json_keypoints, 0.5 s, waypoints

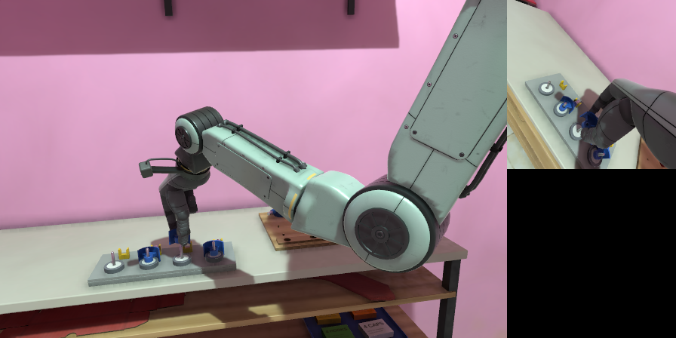R 489 -442 80, 0 1 -100, 41 -91 0, 17, tips 19 31 149, 21 79 151, 8 54 78, -13 50 70. Base. Camera 385 254 378, -9 -97 -23, -99 10 -4
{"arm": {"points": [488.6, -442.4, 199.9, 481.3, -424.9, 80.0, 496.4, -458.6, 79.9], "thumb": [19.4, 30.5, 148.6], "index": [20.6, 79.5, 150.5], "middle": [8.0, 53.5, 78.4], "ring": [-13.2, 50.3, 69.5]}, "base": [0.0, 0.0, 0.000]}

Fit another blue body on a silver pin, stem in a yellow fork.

{"arm": {"points": [492.5, -437.9, 186.2, 483.3, -431.9, 66.2, 492.4, -451.3, 66.5], "thumb": [19.6, 37.1, 147.5], "index": [21.4, 72.8, 149.2], "middle": [8.0, 53.5, 78.3], "ring": [-13.2, 50.4, 69.4]}}
